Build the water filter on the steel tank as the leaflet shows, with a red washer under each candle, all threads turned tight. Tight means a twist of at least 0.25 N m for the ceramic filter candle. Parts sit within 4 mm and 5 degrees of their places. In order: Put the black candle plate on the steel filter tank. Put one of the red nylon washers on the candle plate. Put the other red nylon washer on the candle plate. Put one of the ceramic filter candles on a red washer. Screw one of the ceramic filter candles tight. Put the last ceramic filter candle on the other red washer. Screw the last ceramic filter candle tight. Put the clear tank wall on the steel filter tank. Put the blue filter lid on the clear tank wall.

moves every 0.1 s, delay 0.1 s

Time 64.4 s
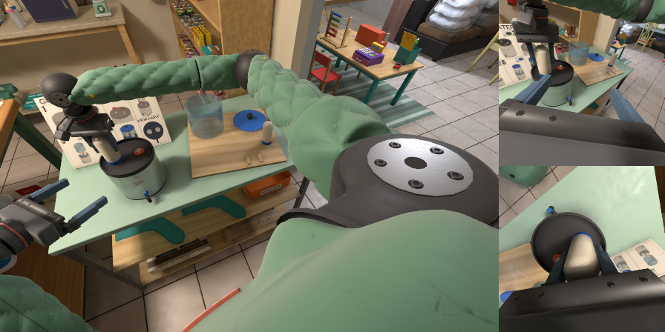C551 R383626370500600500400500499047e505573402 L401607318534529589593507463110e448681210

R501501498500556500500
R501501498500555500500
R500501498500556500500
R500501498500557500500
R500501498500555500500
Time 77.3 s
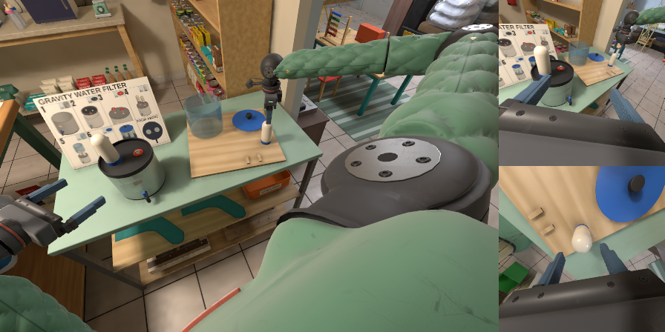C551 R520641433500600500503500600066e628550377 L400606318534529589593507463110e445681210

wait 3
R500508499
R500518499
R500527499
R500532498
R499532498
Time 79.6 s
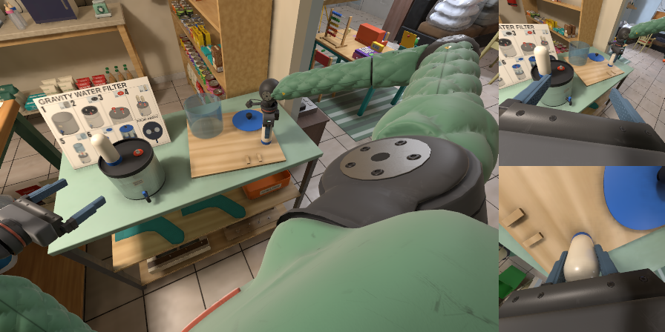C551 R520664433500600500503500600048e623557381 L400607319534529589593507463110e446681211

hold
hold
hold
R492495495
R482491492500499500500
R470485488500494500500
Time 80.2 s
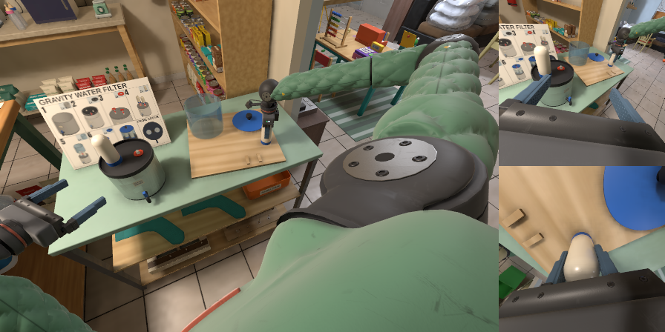C551 R519664433500600500504500600048e622557382 L400607318534529589593507463110e446681210

R463480485500487500500
R456477482500479500500
R454477482500473500500
R453478481500468500500
R453478481500464500500
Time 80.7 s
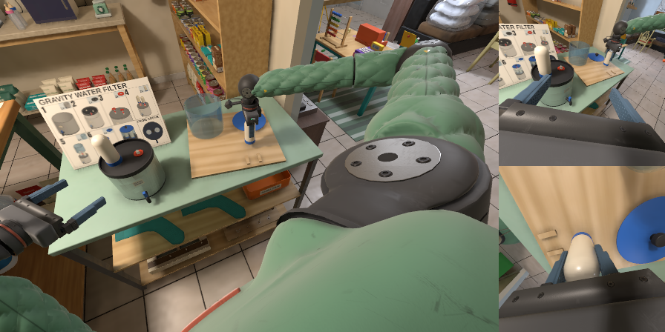C551 R498655425500600500473500596048e613562388 L400607318534529589593507463110e446681210

R452476480500462500500e466510518
R452477481500463500500e463510518
R453477482500464500500e462510517
R452477480500463500500e459509517
R453477481500463501500e457506516
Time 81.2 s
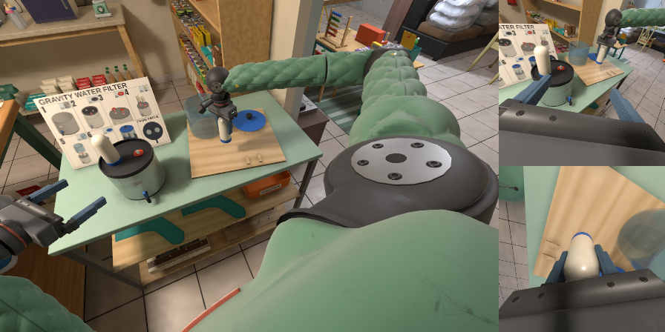C551 R472643415501600500417500556048e595568396 L400607318534529589593507463110e446681210

R453478481500463501500
R453477481500463500500
R452477481500463500500
R451477481500463500500
R452477481500462500500
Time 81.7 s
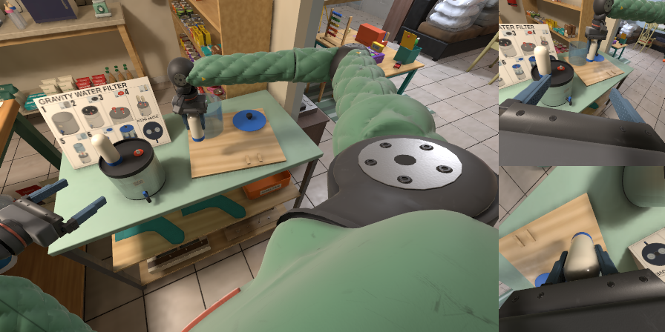C551 R446632405500600500401500489048e572570404 L400607318534529589593507463110e447681210

R454477481500463500500
R454477480500463501500
R452476481500463501500
R453478481501464500500e448492503
R452477481501462500500
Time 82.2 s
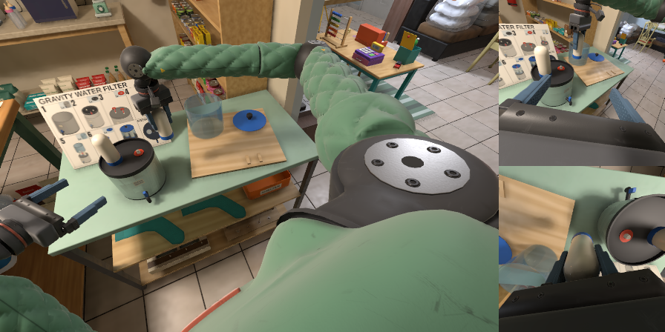C551 R420620395500600499432500426048e546569408 L401607318534529589593507463110e447681210

R452479481500463500500
R455488481500469500500
R462498484500476501500
R478508490500484501500
R492513495500490501500
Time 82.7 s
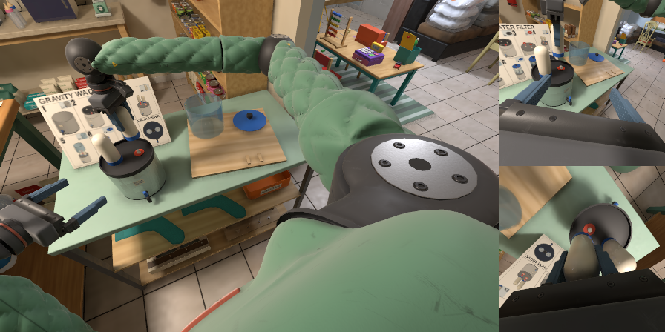C551 R396613386500600500488500401048e520565407 L401607318534529589593506463110e448681210

R500510498
R501504499501499500500
hold
hold
hold
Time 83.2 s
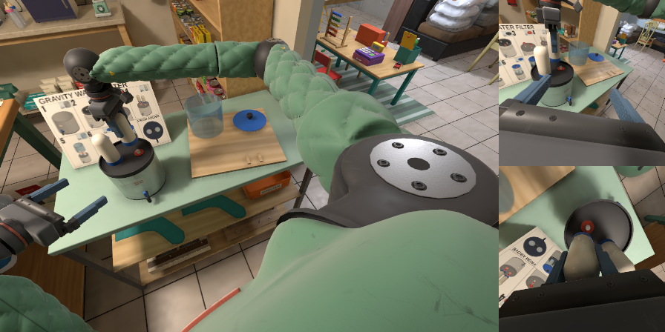C551 R394618385500600500497500400048e518567406 L401607318534529589593507463110e447681210

hold
hold
hold
R501498499
hold
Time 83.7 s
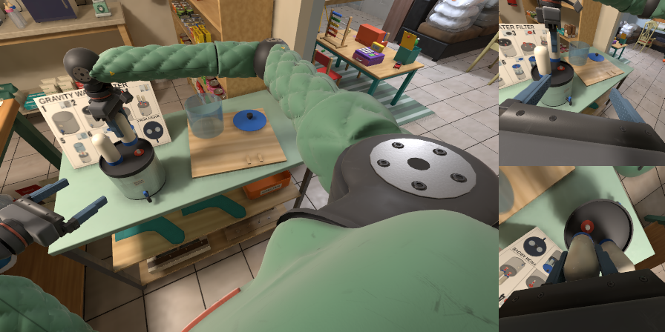C551 R394618385500600500497500400048e518567406 L401607318534529589593507463110e448681210

hold
hold
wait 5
R506499493
R512501487
R514503486
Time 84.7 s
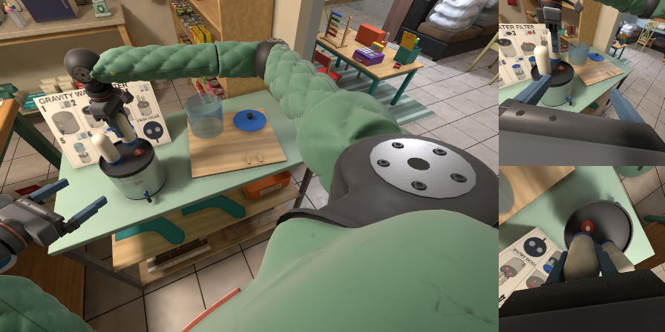C551 R395619385500600500497500400048e519568406 L401607318534529589593507463110e448681210

R512503487
R507504492
R502506496
R500508498
R500508499
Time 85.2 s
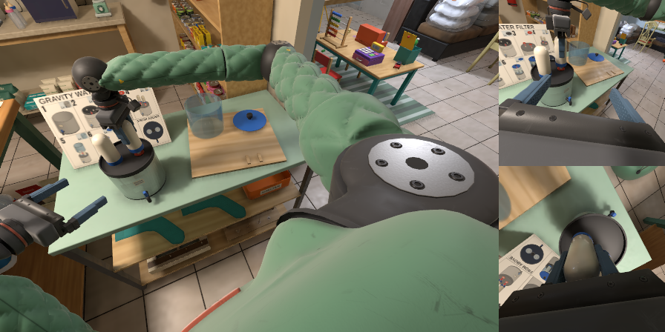C551 R400622380500600500497500400048e523569407 L401607318534529589593507463110e447681210

R500507499
R500505499
R500502498
hold
hold
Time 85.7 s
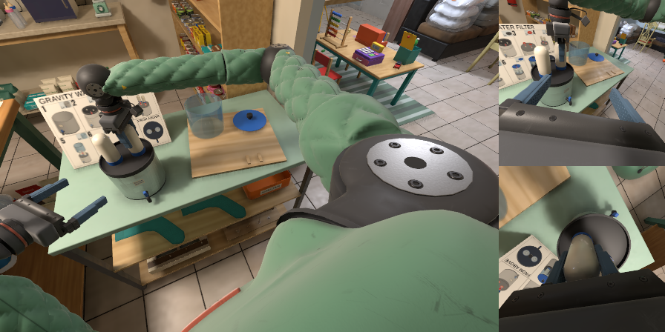C551 R400626380500600500497500400048e523571406 L401607318534529589593507463110e447681210

R500500498500522500500
R500500498500545500500
R500500498500553500500
R500500498500554500500
R500500498500554500500
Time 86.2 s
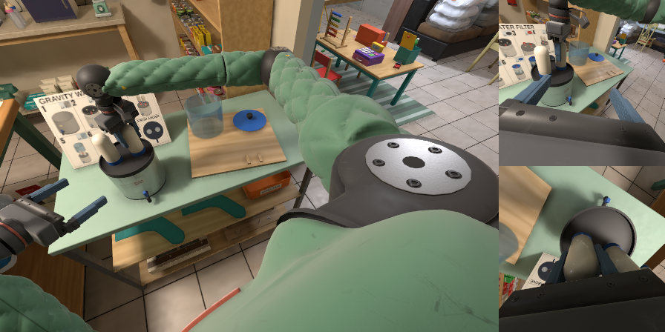C551 R400626380500600500447500415048e523573406 L401607318534529589593507463110e447681210

R500500498500555500500
R501500498500557500500
R501500498500556500500
R500500499500557500500
R500500498500556500500
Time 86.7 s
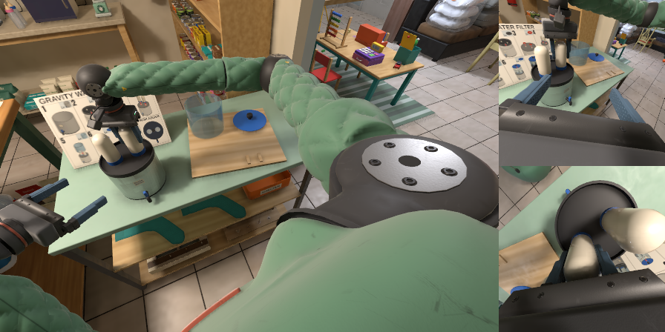C551 R400626380500600500400500502048e523578405 L401607318534529589593507463110e448681210

R501500498500557500500
R501500498500556500500
R501500498500557500500
R500500498500556500500
R500500498500555500500
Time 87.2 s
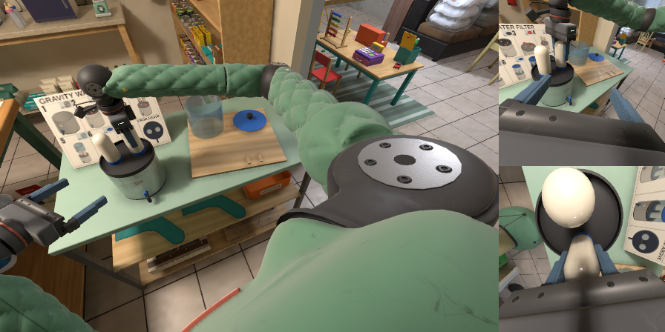C551 R400626380500600500453500588048e523584403 L401607318534529589593507463110e448681210

R500500498500557500500
R501500498500556500500
R501500498500556500500
R501500498500555500500
R500500498500556500500
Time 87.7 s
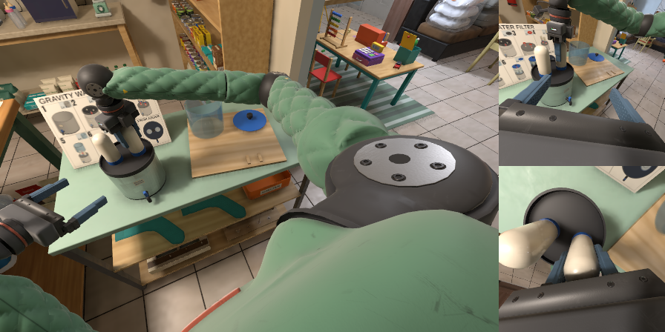C551 R400626380500600500554500584048e523590401 L401607318534529589593507463110e448681210

R500500498500556500500
R500500497500555500500
R500500497500556500500
R500500498500555500500
R500500498500556500500
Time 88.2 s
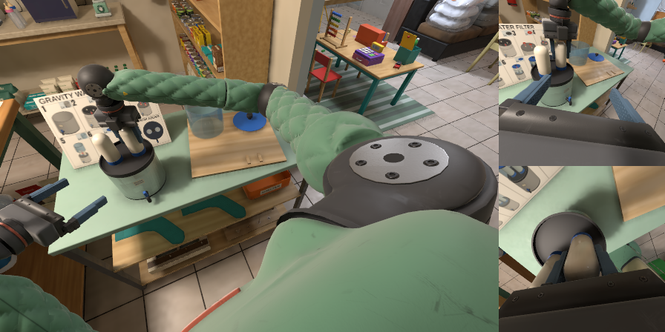C551 R400626380500600500600500495048e521598398 L401607318534529589593507463110e447681210

R500500498500556500500
R500500498500556500500
R500500498500545500500
R500499498500525500500
R500500498500510500512
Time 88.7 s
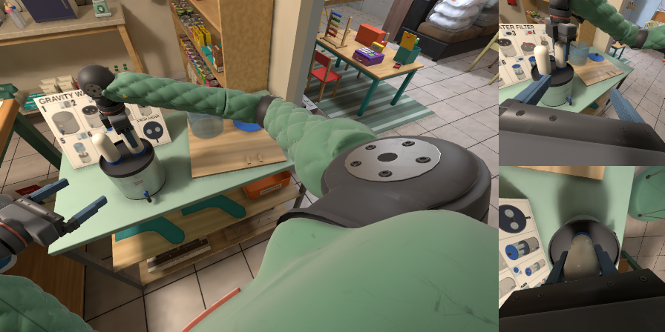C551 R400626380500600500551500414048e520606394 L401607319534529589593507463110e447681210

R500500498500503500500
hold
hold
hold
hold
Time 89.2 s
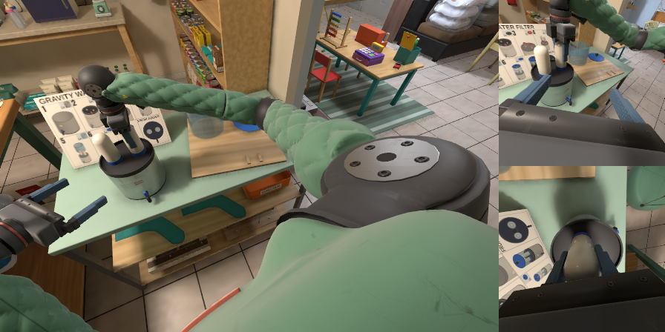C551 R400626380500600500543500410048e520607394 L401607319534529589593507463110e447681211

hold
hold
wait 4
R499499498
hold
hold
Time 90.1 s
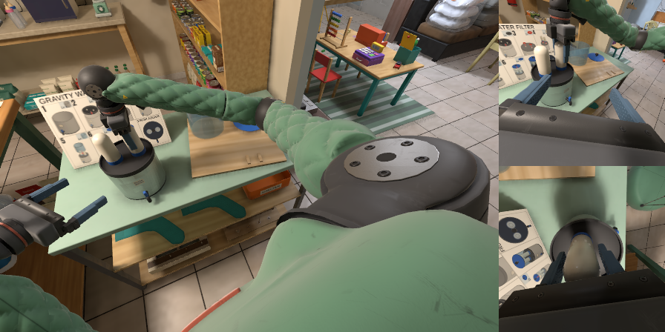C551 R400627380500600500543500410060e520607394 L401607319534529589593507463110e447681210

hold
R500496498500477500500
R499495498500453500500
R499496499500446500500
R500498499500445500500
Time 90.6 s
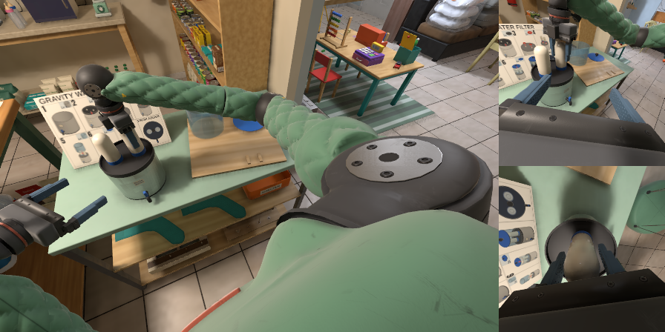C551 R399626380500600500578500438060e520604396 L401607319534529589593507463110e447681210

R500498499500445500500
R501498498500444500500
R500498499500446500500
R500498499500446500500
R500498498500445500500
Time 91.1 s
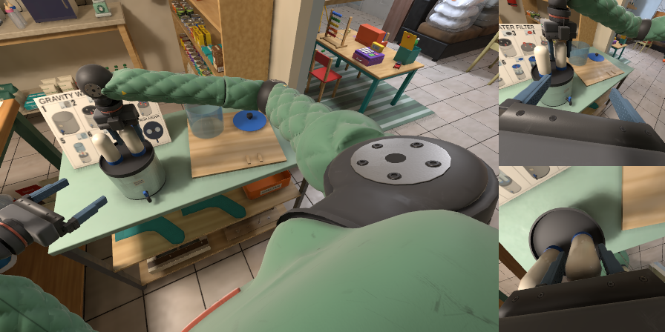C551 R399626380500600500593500537060e521595400 L401607318534529589593507463110e447681210

R500498498500445500500
R500498498500445501500
R500498498500446501500
R501498499500445500500
R501499499500445500500
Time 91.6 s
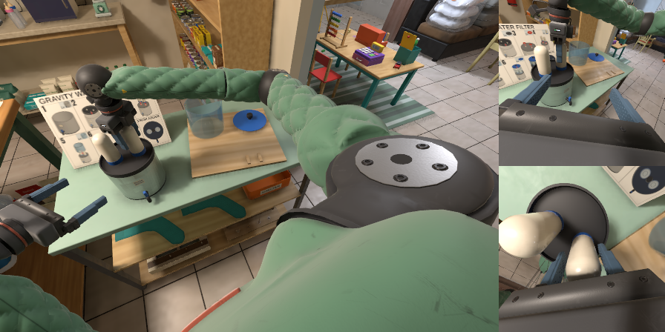C551 R399626380500600500514500599060e522587402 L401607318534529589593507463110e447681210

R500498499500445500500
R500498498500444500500
R499498498500445500500
R500498498500445500500
R500498499500445500500
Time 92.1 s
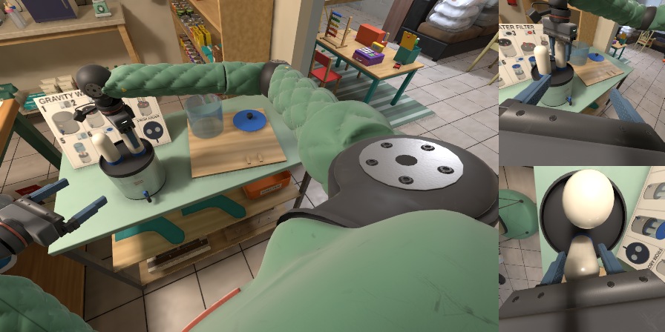C551 R399626380500600500421500561060e522581404 L401607318534529589593507463110e447681210

R500498499500446500500
R500498499500449500500
R501499498500465500500
R500498498500485500460
R500498498500495500460
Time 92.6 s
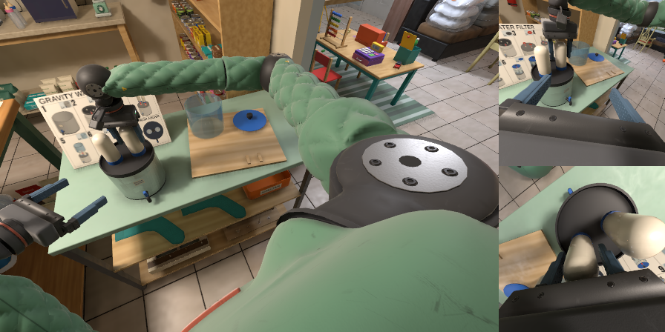C551 R399626380500600500402500483060e523577405 L401607318534529589593507463110e447681210

R500498499500499500460
R500498499500500500460
R500499499500504500490
R500500499500523500490
R500501499500544500490
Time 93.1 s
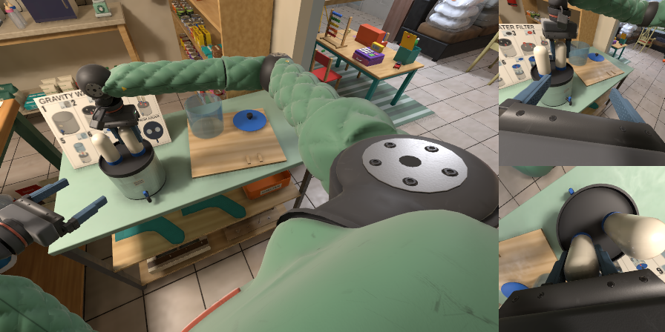C551 R399626380500600500401500487047e523577405 L401607318534529589593507463110e447681210

R500501499500554500500
R500501499500556500500
R500501498500557500500
R500501498500557500500
R501501498500557500500
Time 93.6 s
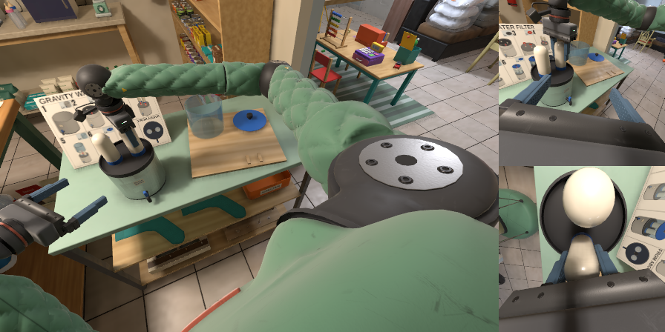C551 R399626380500600500436500577047e523582404 L401607319534529589593507463110e447681211

R501501498500555500500
R501501498500556500500
R500501498500555500500
R500501498500556500500
R500501497500556500500
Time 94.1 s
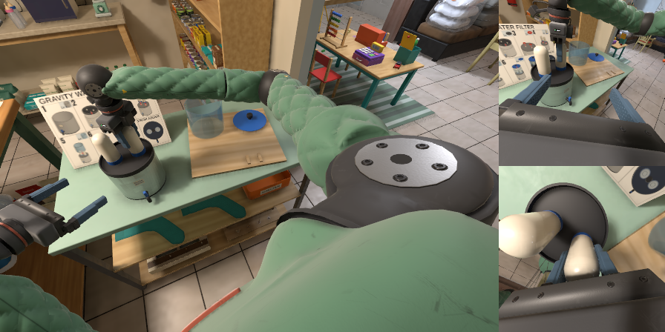C551 R399626380500600500535500594047e522588402 L401607319534529589593507463110e447681210

R500501497500555500500
R500501497500555500500
R500501497500557500500
R500501497500556500500
R500501497500557500500
